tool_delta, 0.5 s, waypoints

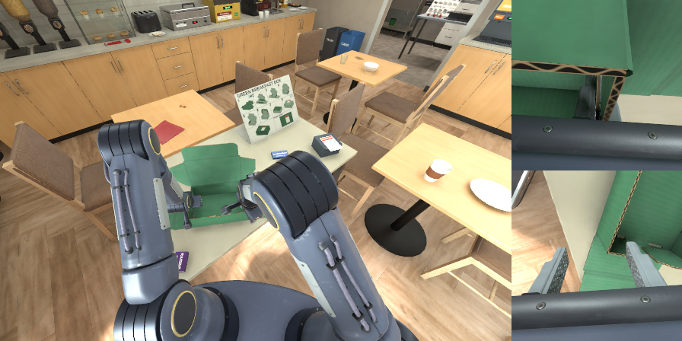R -31 683 380, -9 98 19, -53 -20 83, 64. L -287 762 479, -8 84 53, -99 0 -14, 2. Base. Camera 780, 0 75 66, 100 0 0

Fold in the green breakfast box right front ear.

R459473497479474442500 L506499509500501500498 B500500500
